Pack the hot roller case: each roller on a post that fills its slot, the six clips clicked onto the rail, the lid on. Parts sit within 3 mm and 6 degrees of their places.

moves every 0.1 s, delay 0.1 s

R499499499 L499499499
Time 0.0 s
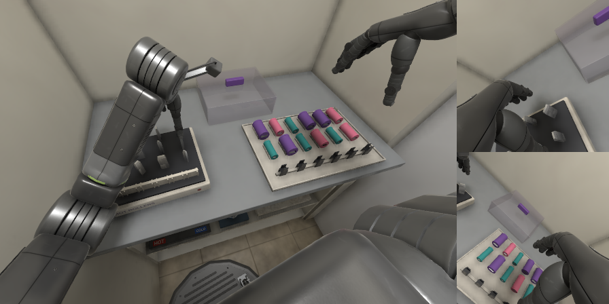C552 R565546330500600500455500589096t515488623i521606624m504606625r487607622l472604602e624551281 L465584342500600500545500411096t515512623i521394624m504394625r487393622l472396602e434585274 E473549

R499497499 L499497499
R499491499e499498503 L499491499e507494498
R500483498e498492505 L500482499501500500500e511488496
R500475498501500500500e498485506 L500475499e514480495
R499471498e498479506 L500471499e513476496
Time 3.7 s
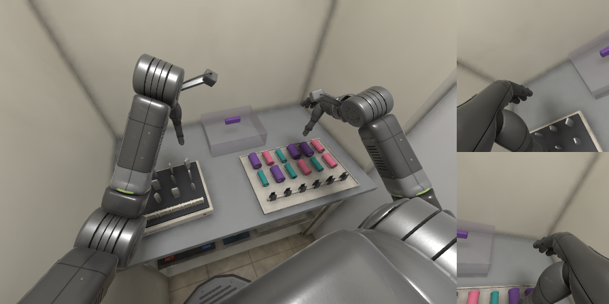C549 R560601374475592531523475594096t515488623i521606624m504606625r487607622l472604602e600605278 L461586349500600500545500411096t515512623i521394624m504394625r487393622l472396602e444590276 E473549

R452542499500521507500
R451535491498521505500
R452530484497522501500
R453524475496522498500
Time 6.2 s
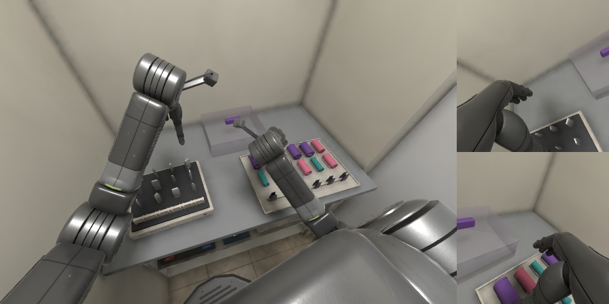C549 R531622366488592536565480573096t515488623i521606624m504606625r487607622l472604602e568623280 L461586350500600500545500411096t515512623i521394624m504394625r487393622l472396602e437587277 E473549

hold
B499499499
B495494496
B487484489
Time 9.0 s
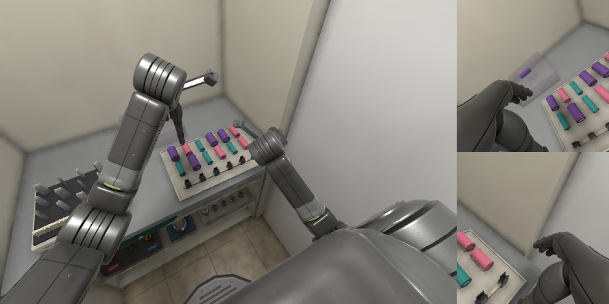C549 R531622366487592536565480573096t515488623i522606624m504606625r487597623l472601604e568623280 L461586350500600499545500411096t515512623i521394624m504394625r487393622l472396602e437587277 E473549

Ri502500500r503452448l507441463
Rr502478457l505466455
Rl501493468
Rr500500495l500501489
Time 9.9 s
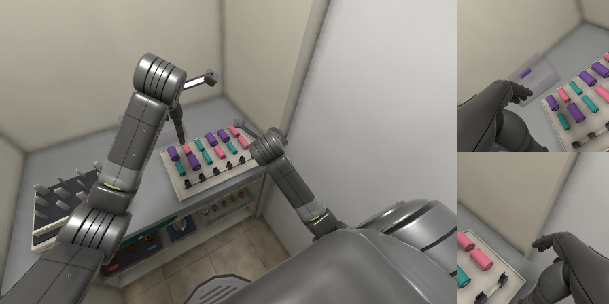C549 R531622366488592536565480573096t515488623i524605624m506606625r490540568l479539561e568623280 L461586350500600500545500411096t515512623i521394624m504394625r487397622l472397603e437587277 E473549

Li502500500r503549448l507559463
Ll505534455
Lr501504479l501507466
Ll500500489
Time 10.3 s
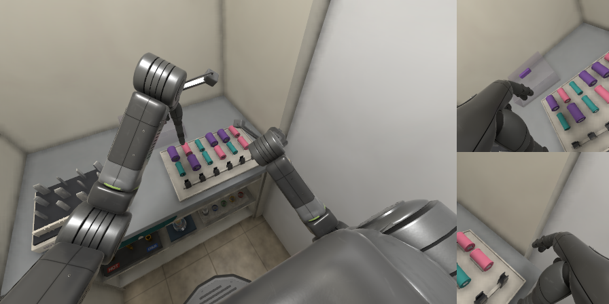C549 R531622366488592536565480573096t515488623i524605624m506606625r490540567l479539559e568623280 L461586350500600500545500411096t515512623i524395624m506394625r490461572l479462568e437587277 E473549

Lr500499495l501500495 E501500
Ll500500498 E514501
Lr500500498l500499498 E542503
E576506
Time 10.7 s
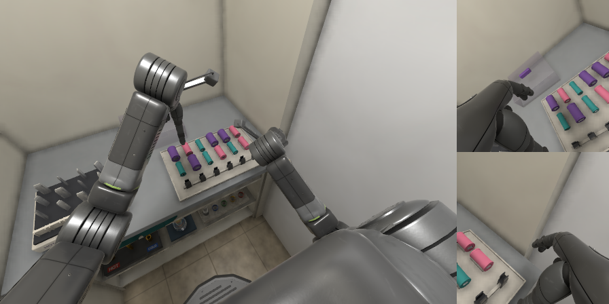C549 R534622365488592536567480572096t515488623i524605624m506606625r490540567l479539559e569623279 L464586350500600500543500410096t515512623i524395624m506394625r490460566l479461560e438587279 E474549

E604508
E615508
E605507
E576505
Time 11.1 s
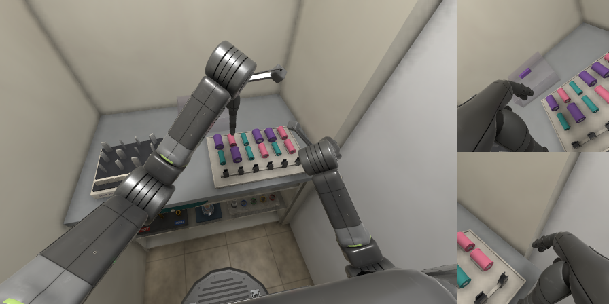C550 R585622341504592538590480540096t515488623i524605624m506606625r490540567l479539559e583623248 L515586355500600500504500400096t515512623i524395624m506394625r490460566l479461560e463587299 E498550

hold
hold
hold
hold
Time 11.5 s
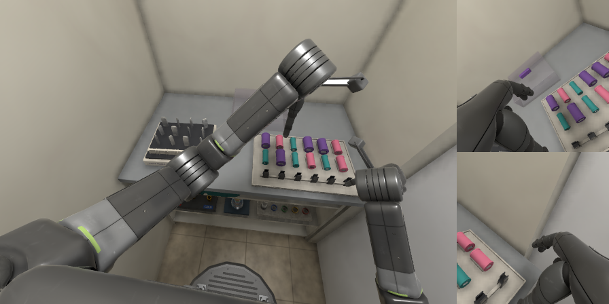C551 R606621322511592537596480521096t515488623i524605624m506606625r490540567l479539559e586622231 L540585349500600500484500401096t515512623i524395624m506394625r490460566l479461560e478586305 E509551

hold
hold
R499499500i500498501 L496499501
R500501506500502501500t500506501i500491501m500494500 L480501512498501500500e479496513
R501503513499505503500t500511501i500486501m500488500 L462504524497503501500e457491524
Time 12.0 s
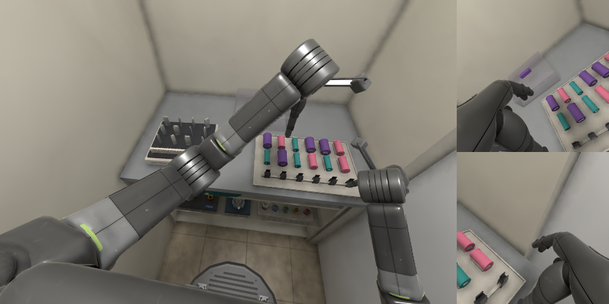C551 R606622321511592536596480521096t515488623i524604625m506606625r490540567l479539559e586622231 L540585350500600500484500401096t515512623i524395624m506394625r490460566l479461560e478586305 E509551

R501504518498507503500t500511501i500488500m500488500 L448505533495504501500e441486530
R501504520498507503500t500513500i500490499m500488500 L444506535495504501500e438482527
R502505519498506503500t500513500i500489500m500488500 L445505535494504501500e439478522
R503505518499506504500t500513500i500488500m500488500 L447504533495504501500e441475517
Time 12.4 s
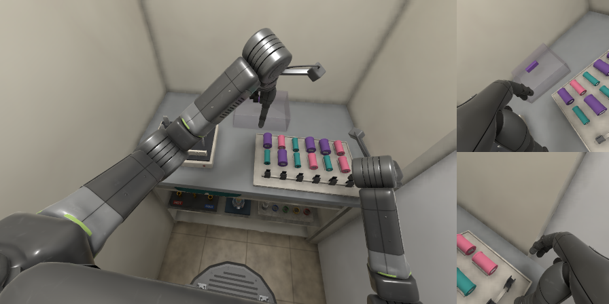C551 R608624328510594533598485513067t515505624i524586625m506589625r490540567l479539559e583622240 L520588363497600493479493403096t515512623i524395624m506394625r490460567l479461560e454580316 E509551

R504505517499507504500t500513500i500488500m500488500 L449504532495504501500e446474512
R503506517499507504500t500510500i500495500m500489500 L447505533495503501500e453480507
R502505517498507503500t500503500i500496500m500495500 L446506532495503501500
R502505518498506503500t500502500m500496500 L445508530495504501500
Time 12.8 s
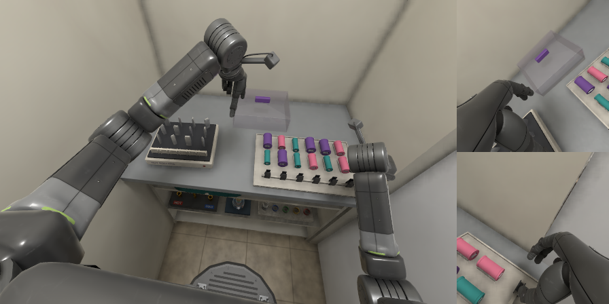C551 R609626335508595531599490504043t515517624i524576625m506576625r490540567l479539559e581620249 L500590375495599486475485404096t515512623i524395624m506394625r490460567l479461560e436572319 E509551

R503504518499506504500r500501499 L445511526495504501500
R504505518499507504500t501512498i499494499m500493498r500501498l500500498 L443513523495504502500
R503505518499507504500t500501500i500499500m500499500r500501500l501500500 L443516519495504502500
R503505518498507503500t499500500i500501500m500501500l500500501 L442517516495504502500
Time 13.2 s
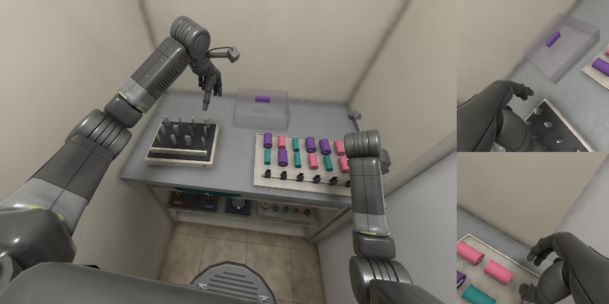C551 R610629342506596528600496496032t516524624i523571625m506571624r490540565l479539558e578617258 L480595384492598480470478407096t515512623i524395624m506394625r490460567l479461560e427572317 E509551

R503506517499506503500t499496501r500500501 L442519515495504501500
R503508516499506503500 L443518514495504501500
R502510511499504503500 L443519514495504501500
R502511507499503502500 L443519513495504502500
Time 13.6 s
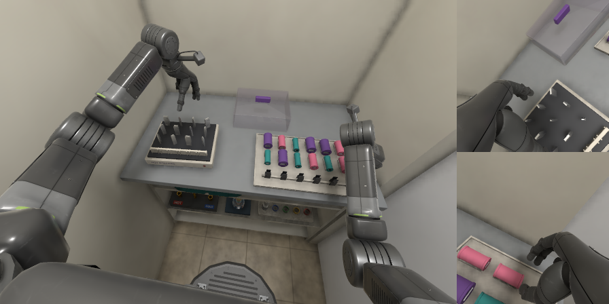C551 R612632348504597526599499488039t515520624i524574625m506574625r490541566l478539560e577614265 L458602389490596473465471411096t515512623i524395624m506394625r490460567l479461560e419571315 E509551

R501512502 L443519513495504502500
R501511500 L447517512496503502500
R500507498 L465511508498502501500
hold
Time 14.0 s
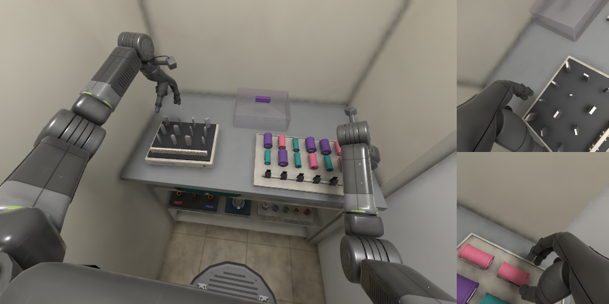C551 R612636349503597525599500487039t515520625i524574625m506574625r490541566l478539560e576614265 L439609394487594468462466414096t515512623i524395624m506394625r490460567l479461560e417569315 E509551

L498499499
R501499499
hold
hold
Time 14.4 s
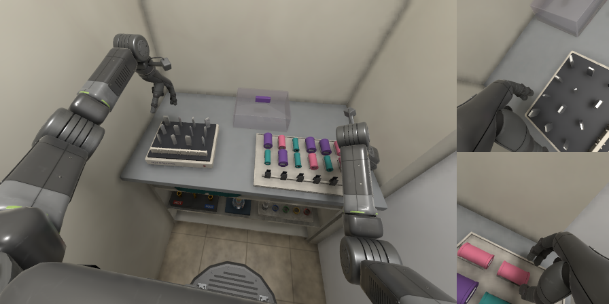C551 R612637349503597525599500487039t515520625i524574625m506574625r490541566l478539560e576614265 L438609394487594469462466414096t515512623i524395624m506394625r490460567l479461560e417569315 E509551

hold
R502500499 L501498498
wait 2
R501499499
hold
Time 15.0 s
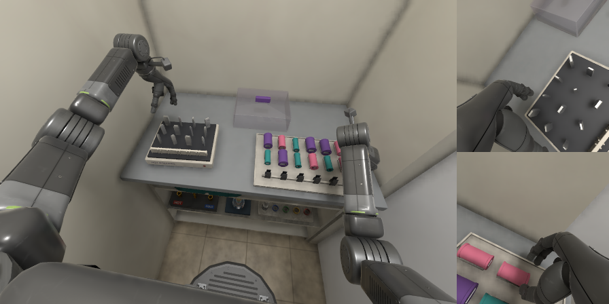C551 R612637349503597525599500487039t515520625i524574625m506574625r490541566l478539560e576614265 L438609394487594469462466414096t515512623i524395624m506394625r490460567l479461560e416569315 E509551

hold
R501511502501500500500e505498499
R502523506e510497498
R503529505e509498497
R502524502e504500498
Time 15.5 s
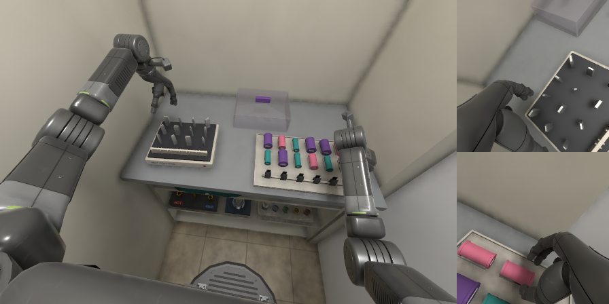C551 R613642351503597526599500487039t515520625i524574625m506574625r490541566l478539560e578614264 L438609394487594469462466414096t515512623i524395624m506394625r490460567l479461560e417569315 E509551

R501516499
R500510499
hold
hold
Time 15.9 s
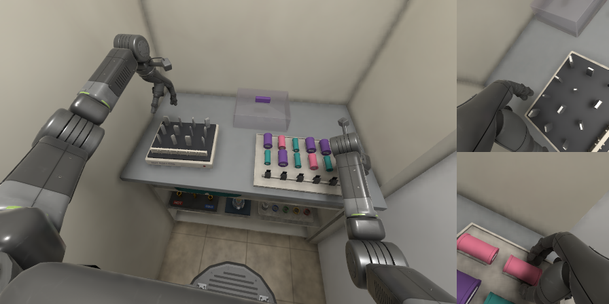C551 R613649351503597526599500487039t515520625i524574625m506574625r490541566l478539560e578614263 L438610394487594469462466414096t515512623i524395624m506394625r490460567l479461560e416569315 E509551

R500499499
L501498499
hold
Rt500506500i500496500m500495500 L507497498499500498500t500495501i500509501m500506500
L518495497497499495500t500489501i500514501m500511500
Rt500506500i500496500 L529492496496497492500t500489501i500514500m500512500
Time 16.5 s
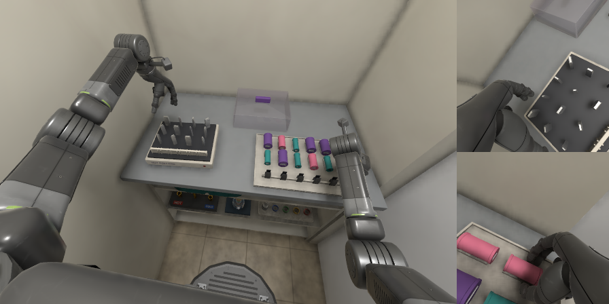C551 R613649351503597526599500487032t515524625i524571625m506570625r490541566l478539560e578615263 L441609394489594467461466414091t515507624i524403626m506399625r490460567l479461560e418569315 E509551

Rt500505500i500496500m500495500 L534491496496496490500t500487500i500511500m500512500
Rt500505500i500496500 L534491496496496490500t500488500i500512500m500512500
Rt500499500i500496500m500501500 L533491496496497490500t500487500i500513500m500512500
Rt501506498i500498499m500498499l501500499 L533491496496497490500t500487500i500512500m500512500
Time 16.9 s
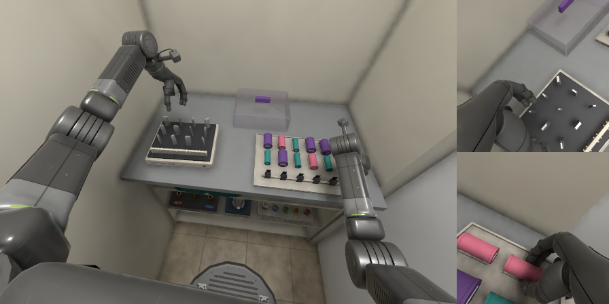C551 R613649351503597526599500487028t515525625i524568626m506568626r490541566l478539560e578615263 L454606393502592462461466414060t515492624i524419625m506415625r490460567l479461560e423568317 E509551

Rt501516495i499494498m500493497r500500497l501500498 L533492496496497490500t500489500i500505500m500511500
Rt503526492i499490497m500488496l501500497 L533492496495497490500t500497500i500503500m500505500
Rt502526492i498488497m500488496r500500497 L533492496495497490500t500498500m500504500
R499490499r500500497l501500497 L533492496496496490500m500501500
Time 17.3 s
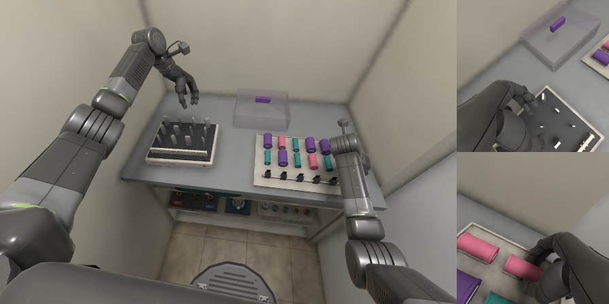C551 R613649351503597526599500487025t515528624i524568625m507568625r490540564l479539557e578615263 L467603392516589457460466415043t515483624i524425625m506424625r490460567l479461560e429568319 E509551

R498475499t502524492m499487495r500500497 L533492495496496490500t500491499i499505499m500505499r500499498l500500498
R491462502503496500500r500500497l500500498 L533492495496496489500t500499500i500501500m500501500r500499500l501500500
R478459506505491500500r500500497l500500498 L533492495496497489500t500491499i500504500m500505499r500499499l500500499
R465463510508485500500 L532493496496497490500t500502500i500498500m500498500r500500501l500500501
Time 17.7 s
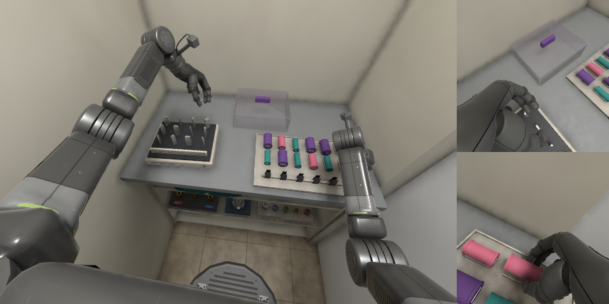C551 R611640352503596528599500490025t515528624i523569625m506568625r490540561l479539555e578614264 L478601390528584454460467415036t515479624i523428625m506427625r490460566l479461559e432569319 E509551

R457468513509482500500r500501497l500501498e497504496 L533492496496497490500i500498500
R454471513510481500500e504502495 L533492496496496490500
R454472514511481500500e508500497 L533492496496496490500
R455472514511481501500r500501498l500501499e504499498 L533492495496497490500
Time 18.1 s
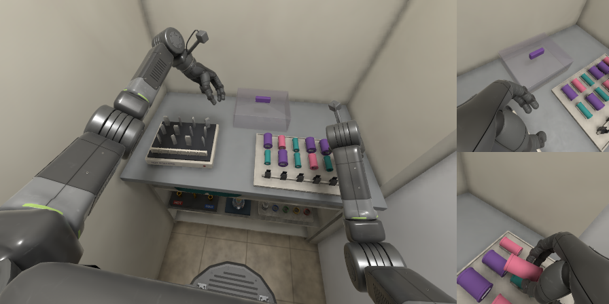C551 R593626358494591540599500515025t515528624i523568625m506568625r490541558l479540552e579615262 L492598389542576450459467415039t515480624i524426625m506426625r490460566l479461560e439570320 E509551

R455472514511480501500 L533492495496497490500
R454472514510480501500 L533493495496497490500
R453473514510480501500r499502499l500501499 L533493496495496490500
R453472515511480501500 L533493496495496490500
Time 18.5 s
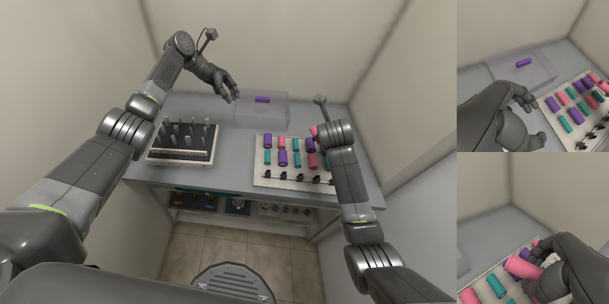C551 R577618363484586548593498537025t515528624i523568625m506568625r490542556l478541552e578615262 L504595388552568449458468415039t515480624i524426625m506426625r490460566l479461560e443571319 E509551

R454471515511480501500e502495508 L533493495496496490500
R455472515511481501500e510491510 L533493495496497489500
R455473514511481501500e510490512 L533493495496497489500
R455473515511480501500e503491512 L534492496496497490500
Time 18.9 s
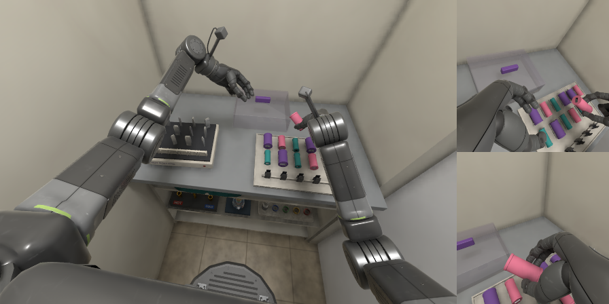C551 R557606370468578554579491560025t515528624i523568625m506568625r490543556l478542551e579613266 L518592387564556447457468415039t515480624i524426625m506426625r490460566l479461560e450573319 E509551

R455472515511480500500e497492513 L533493495496496490500
R463477512509484500500 L527494495497497492500
R479487506505491500500 L514496497498498495500
R493495501
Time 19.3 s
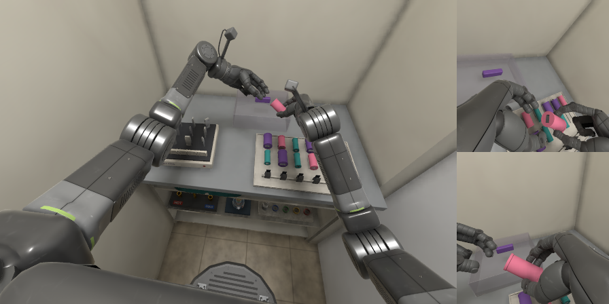C551 R543598375457572554565483574025t515528624i523568625m506568625r490543556l478542551e577610270 L529590385571547447457469415039t515480624i524426625m506426625r490460566l479461560e455574318 E509551

hold
R500498499500500501500
R500499499
hold
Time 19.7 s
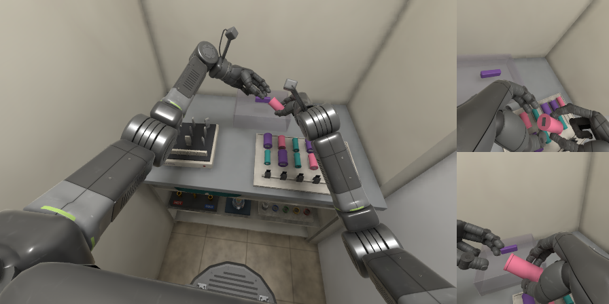C551 R543598375456572554565484574025t515528624i523568625m506568625r490543556l478542551e578610270 L529590386571546447458469415039t515480624i524426625m506426625r490460566l479461560e455574318 E509551

hold
L500499498
hold
R499499498
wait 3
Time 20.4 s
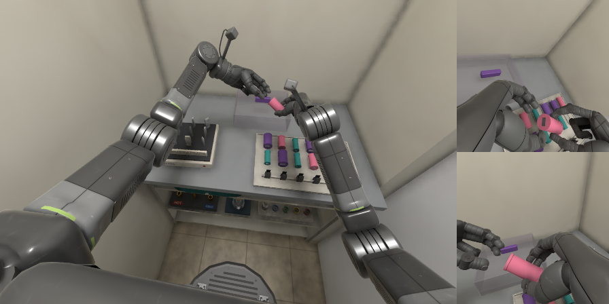C551 R543598375456572554565484574025t515528624i523568625m506568625r490543556l478542551e577610270 L529590385571547448458469415039t515480624i524426625m506426625r490460566l479461560e455574318 E509551

L508505494498501500500t500499500i500501500m500502500
L516510491497501500500t500496500i500502500r500500499l500500499
L519511488t500499500r499500500l501500500
L514508490499500500500t500495500i500502500m500502500r500500499
Rt501523492 L507503493t501487498i499506499m500506499r500500497l500500498
